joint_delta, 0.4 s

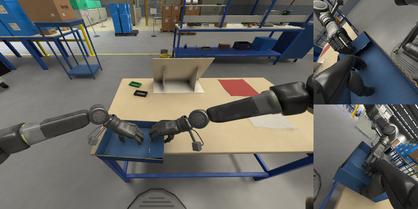R joints 114 35 -133 120 135 -7 -50, 363 -16 54, 2 23 -97, 7 97 23, 43, tips 15 19 124, 21 76 125, 4 78 124, -12 76 122, -27 77 109. L joints 75 55 -85 114 100 -55 -46, 375 129 17, 1 -1 -100, 9 100 0, 69, tips 14 -5 124, 20 -88 125, 4 -89 125, -12 -91 122, -27 -90 109. Torso joints 240. Base. Head 0 39. Camera 120 -1 532, 72 0 -70, 0 -100 0

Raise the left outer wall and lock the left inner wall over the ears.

R547427444492509520541499t501501500i500500499m500501501r500500500l500500500 L492500495496497505494502t501501500i500498500m500499500r500500500l499498499 B500500500
